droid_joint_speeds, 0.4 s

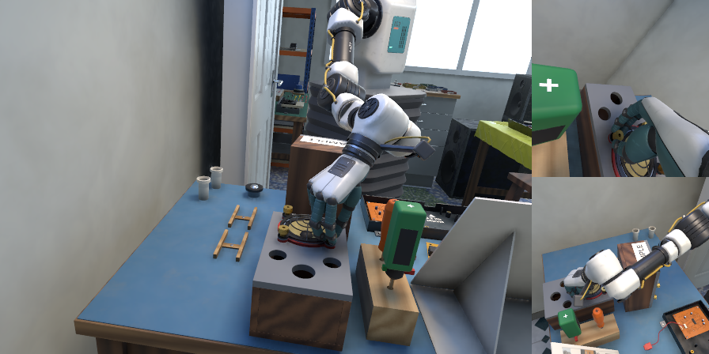R joints 36 32 50 -9 -76 69, 489 -627 136, 0 0 -100, 8 -100 0, 8, tips 12 35 124, 24 57 125, 6 60 125, -10 42 57, -22 41 51. Torso joints 440. Base. Camera 879 -1057 456, -76 54 -36, 55 83 7

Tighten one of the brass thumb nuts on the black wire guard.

[0.01, 0.00, -0.02, -0.01, 0.00, 0.01, 1.00, -0.016, -0.029, 0.009, 0.002, 0.011, 0.004, 0.001, 0.015, 0.006, 0.001, 0.005, -0.003, 0.000, 0.000, 0.000, 0.000, 0.000, 0.000, 0.000]
